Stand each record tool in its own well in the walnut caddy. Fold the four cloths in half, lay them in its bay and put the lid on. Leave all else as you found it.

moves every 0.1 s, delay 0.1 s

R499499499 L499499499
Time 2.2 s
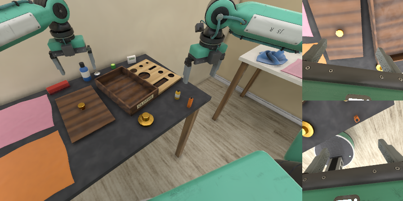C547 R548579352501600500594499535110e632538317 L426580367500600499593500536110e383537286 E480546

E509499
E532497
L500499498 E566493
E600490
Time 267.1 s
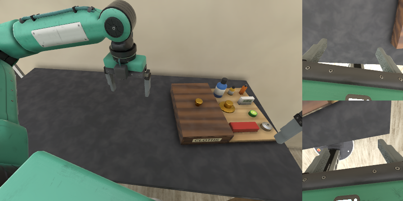C547 R593575284500600500599501486108e660545225 L483579333500600501597500478110e392541335 E520546

hold
hold
hold
hold
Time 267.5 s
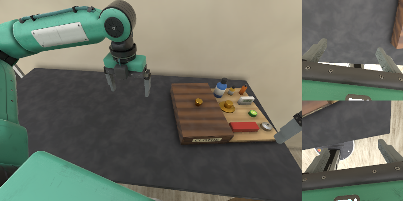C547 R593575284499600500599501486108e660545225 L483579333500600501597500478110e392541335 E520546

hold
hold
hold
hold
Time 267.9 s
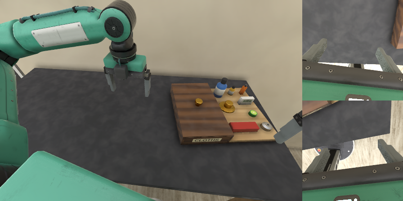C547 R593575284499600500599501486108e660545225 L483579333500600501597500478110e392541335 E520546

done
